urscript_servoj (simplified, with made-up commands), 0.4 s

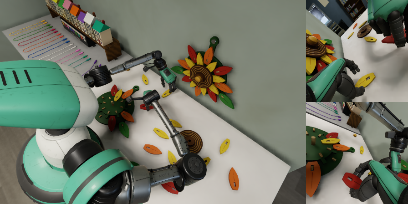R joints 76 32 -75 111 56 -65 28, 470 48 68, -1 1 -100, 64 76 1, 38, tips 15 17 124, 24 69 125, 6 70 125, -10 43 56, -22 42 51. L joints 81 10 -51 37 87 -80 -77, 656 62 53, 7 -2 -100, 3 100 -2, 45, tips 15 -17 125, 24 -76 125, 6 -77 125, -10 -41 66, -21 -39 59. Torso joints 205. Base. Camera 85 -392 855, 43 44 -79, 71 -70 0
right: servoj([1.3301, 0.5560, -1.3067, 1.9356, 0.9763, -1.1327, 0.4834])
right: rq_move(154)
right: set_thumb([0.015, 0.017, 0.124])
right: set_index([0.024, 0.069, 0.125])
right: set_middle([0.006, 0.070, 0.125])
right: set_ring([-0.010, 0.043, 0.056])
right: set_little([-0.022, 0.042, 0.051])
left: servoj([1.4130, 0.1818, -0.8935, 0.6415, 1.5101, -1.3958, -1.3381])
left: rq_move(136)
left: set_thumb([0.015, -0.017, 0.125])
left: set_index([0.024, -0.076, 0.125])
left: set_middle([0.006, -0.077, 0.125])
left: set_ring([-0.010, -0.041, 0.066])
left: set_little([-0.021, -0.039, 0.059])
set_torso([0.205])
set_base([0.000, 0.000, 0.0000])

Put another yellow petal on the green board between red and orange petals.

right: servoj([1.3304, 0.5554, -1.3069, 1.9358, 0.9760, -1.1335, 0.4840])
right: rq_move(193)
right: set_thumb([0.015, 0.030, 0.122])
right: set_index([0.023, 0.063, 0.124])
right: set_middle([0.006, 0.064, 0.123])
right: set_little([-0.021, 0.041, 0.052])
left: servoj([1.3904, 0.1392, -0.8948, 0.5500, 1.4945, -1.3559, -1.4182])
left: set_thumb([0.015, -0.017, 0.124])
left: set_middle([0.006, -0.076, 0.125])
set_base([0.000, 0.000, 0.0001])
